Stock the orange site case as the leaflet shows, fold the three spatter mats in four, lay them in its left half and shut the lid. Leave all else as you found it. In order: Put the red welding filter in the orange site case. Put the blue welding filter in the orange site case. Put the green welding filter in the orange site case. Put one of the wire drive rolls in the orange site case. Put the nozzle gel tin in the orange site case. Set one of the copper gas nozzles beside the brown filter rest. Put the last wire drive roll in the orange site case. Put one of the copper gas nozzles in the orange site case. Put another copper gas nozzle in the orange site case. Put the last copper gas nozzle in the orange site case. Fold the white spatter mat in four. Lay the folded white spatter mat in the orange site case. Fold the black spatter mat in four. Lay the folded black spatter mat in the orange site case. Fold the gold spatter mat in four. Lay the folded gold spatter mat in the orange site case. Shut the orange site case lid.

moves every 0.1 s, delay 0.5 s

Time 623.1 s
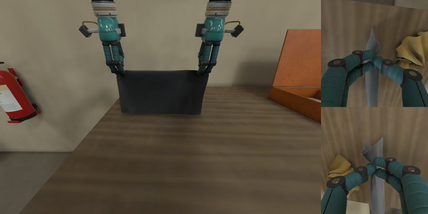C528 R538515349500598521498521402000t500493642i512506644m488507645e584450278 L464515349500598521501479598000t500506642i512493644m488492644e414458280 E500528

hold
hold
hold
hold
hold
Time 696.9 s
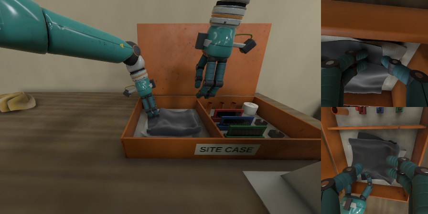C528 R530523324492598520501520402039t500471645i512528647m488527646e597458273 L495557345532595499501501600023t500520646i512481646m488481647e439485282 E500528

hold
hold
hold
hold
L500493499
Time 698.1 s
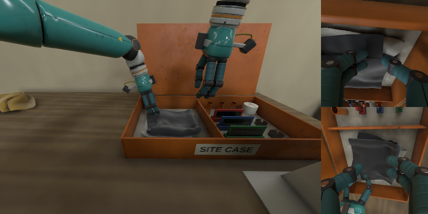C528 R530523324492598520501520402039t500471645i512528647m488527646e597458273 L495552345532595499501501600023t500520646i512481646m488481647e437482283 E500528

L500474477506499508500t500506500i500493500m500494500
L500475477506499508500t500503500i500496500m500497500
L500477480505499507500t500506500i500494500m500494500
L500481484504499506500t500503500i500497500m500496500
L500486488503499504500t500504500i500496500m500495500
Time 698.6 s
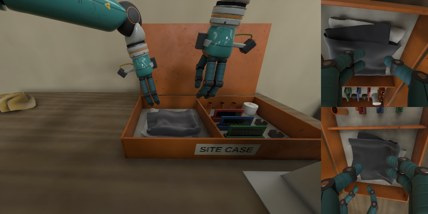C528 R530523324492598520501520402039t500471645i512528647m488527646e597458273 L494537337525597507499493600033t500526646i512476646m488476647e425470283 E500528

L500490491502499503500i500497500
L500495495t500502500
L500498499
hold
hold
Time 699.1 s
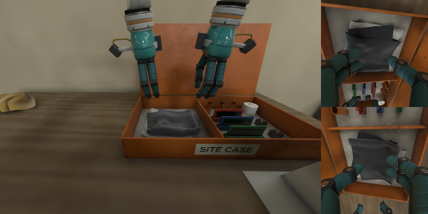C528 R530523324492598520501520402039t500471645i512528647m488527646e597458273 L494524326512598519498481598047t500533646i512469647m488469647e420458282 E500528

L500502502500503501500
L501505504500506502500
L501508506499509504500
L502510508499511505500
L502511510499511505500
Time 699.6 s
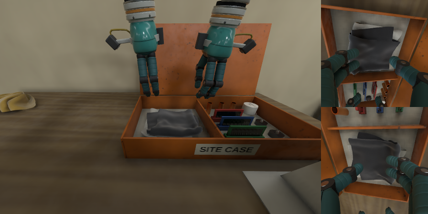C528 R530523324492598520501520402039t500471645i512528647m488527646e597458273 L494521324509597521498479598052t500535646i512466646m488466647e420455281 E500528

L501511509499511505500i500501500m500501500
L501510509499512505500
L501510509499512505500
L501511509500512505500
L502511509500512505500t500499500m500501500
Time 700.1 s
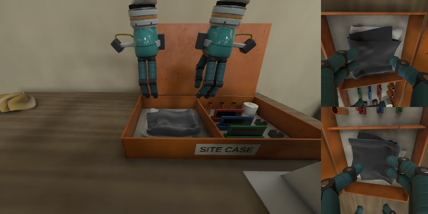C528 R530523324492598520501520402039t500471645i512528647m488527646e597458273 L494524327506598519511481597052t500535646i512466646m488466647e424457282 E500528

L502511509499512505500
L501511509499511505500
L501511509500511505500
L501511509500512506500i500501500
L501511509499512506500
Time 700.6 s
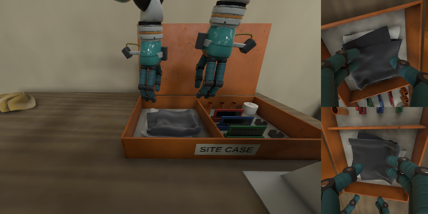C528 R530523324493598520501520402039t500471645i512528647m488527646e597458273 L495530331500599516534485593052t500535646i512467647m488466647e431461284 E500528

L502511509499512505500
L502510509499511505500
L502510509500511505500t500499500m500501500
L501511509500512505500
L501512510499512505500
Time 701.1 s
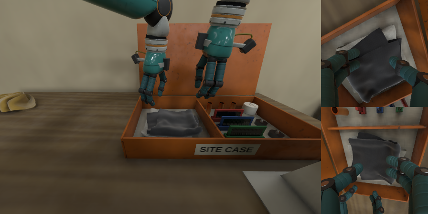C528 R530523324493598520501520402039t500471645i512528647m488527646e597458273 L495535336495599515553490584051t500534646i512467647m488467647e439464284 E500528

L501515510499510504500
L501519510500507503500
L500523509501504502500
L501523509
L501519507500500500500
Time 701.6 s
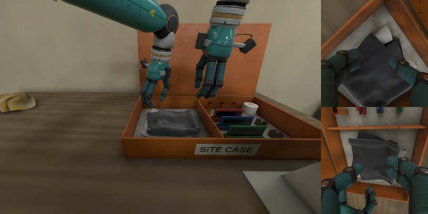C528 R530523324493598520501520402039t500471645i512528647m488527646e597458273 L496542341487598515572499569049t500534646i512467647m488467647e448469284 E500528

L500514504
L500508503
L500503501
L500500500
hold
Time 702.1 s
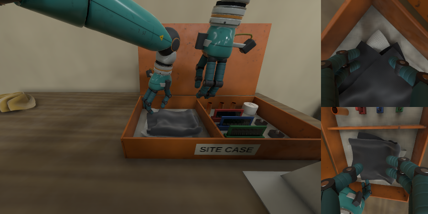C528 R530523324493598520501520402039t500471645i512528647m488527646e597458273 L496552346484597516580503560049t500534646i512467647m488468647e459477281 E500528

hold
hold
hold
L500501500
hold
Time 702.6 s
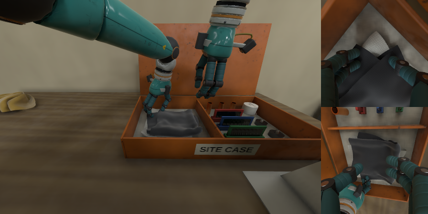C528 R530523324492598520501520402039t500471645i512528647m488527646e597458273 L496556348484597516580503561049t500534646i512467647m488468647e463480280 E500528

hold
L500501500
hold
L500501500
L500501500
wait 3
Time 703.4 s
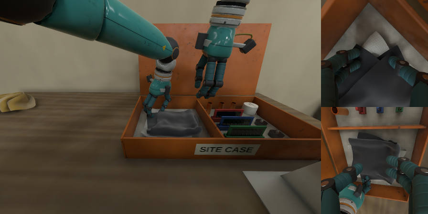C528 R530523324492598520501520402039t500471645i512528647m488527646e597458273 L496556348484597516579503561049t500534646i512467647m488468647e463481279 E500528

hold
L500501500
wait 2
Lt500496499i500502500m500503499
L500501501t500489497i500508498m500509498
Lt500482495i500514497m500514497
L501501500t500484495i500513497m500513497
Lt500492499i500507499m500508499
L500501500t500499502i500503501m500503501
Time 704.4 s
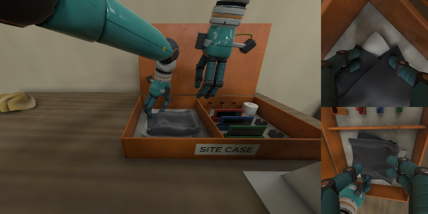C528 R530523324492598520501520402039t500471645i512528647m488527646e597458273 L496557348484597516579503561049t500534646i512467646m488468647e463481279 E500528

Lt500503503i500500502m500500502
L500501500
L500501500
hold
Lt500502502i500499501
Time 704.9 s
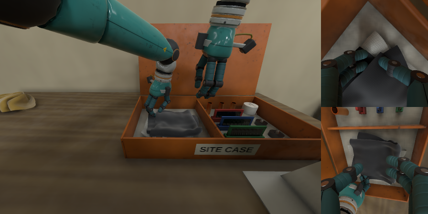C528 R530523324492598520501520402039t500471645i512528647m488527646e597458273 L496557348484597516580503561017t500516641i512481644m488482644e464481279 E500528

Lm500499501
L500501500t500503501i500498501m500498501
Lt500506501i500495501m500495501
Lt500509501i500493501m500492501
L500501501t500509501i500492501m500492501
Lt500508501i500492501m500492501
Lt500506500i500493500m500494500
Lt500505500i500494500m500494500
Li500494500
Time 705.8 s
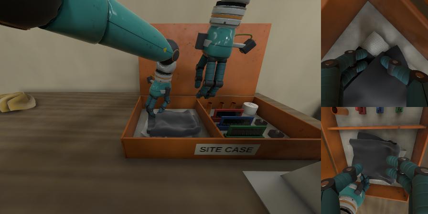C528 R530523324492598520501520402039t500471645i512528647m488527646e597458273 L496557348484597516580503561024t500521645i512480646m488480646e465482279 E500528

L500500500t500498500i500501500m500502500
Lt500487497i500509498m500510498
L500501500t500478493i500517496m500518495
Lt500476491i500519495m500519494
Lt500486495i500512497m500513497
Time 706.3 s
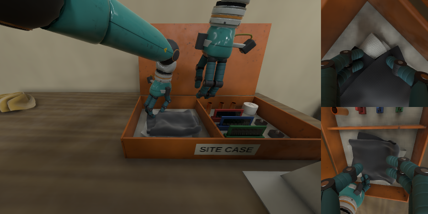C528 R530523324492598520501520402039t500471645i512528647m488527646e597458273 L497557348484597516580503561040t500529645i512473646m488472646e465482279 E500528

Lt500498501i500504500m500504500
L500501500t500505505i500499503m500499503
Lt500506505i500497503m500498503
L500502500t500506503i500497502m500498502
Lt500504503m500498502
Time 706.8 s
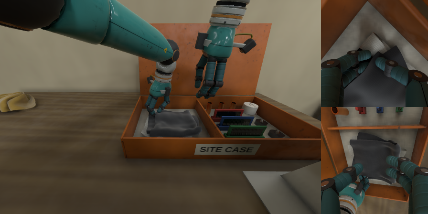C528 R530523324492598520501520402039t500471645i512528647m488527646e597458273 L497557348484597516579503561002t500507638i512489642m488489642e465482279 E500528

Lt500504502i500498501
Lt500504502m500497502
Lt500505502i500498501m500496502
L501501500t500508502i500495501m500492502
Lt500511502i500491501m500489502
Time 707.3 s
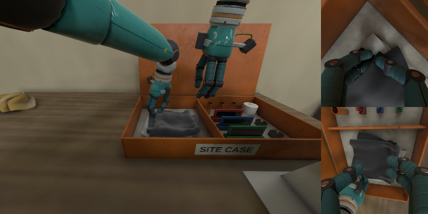C528 R530523324492598520501520402039t500471645i512528647m488527646e597458273 L497557348484597516579503561004t500510642i512489644m488490644e466482278 E500528

Lt500510502i500491501m500489502
L500501500t500509502m500489502
Lt500507501i500496500m500491501
Lt500506501i500496501m500493501
L500501500t500505501m500495501
Lt500498500i500501500m500502500
Lt500489497i500508498m500509498
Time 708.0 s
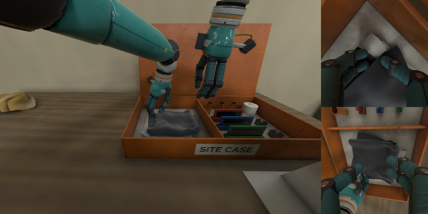C528 R530523324492598520501520402039t500471645i512528647m488527646e597458273 L497557348484597516579503561021t500519644i512481646m488483646e466482278 E500528

L500501500t500480493i500515495m500516495
Lt500479491i500516494m500517494
Lt500484493i500514495m500515495
Lt500494499i500506499m500508499
Lt500502503i500500502m500502501
L500501500t500504504i500497503m500500502
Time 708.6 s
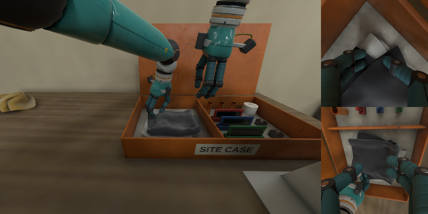C528 R530523324492598520501520402039t500471645i512528647m488527646e597458273 L497557348484597516579503561026t500521645i512479646m488478646e466482278 E500528

L500502500t500505503m500499501
Lt500505503i500497502m500499501
Lt500504503m500498502
Lt500504503i500497502m500497502
Lt500504502
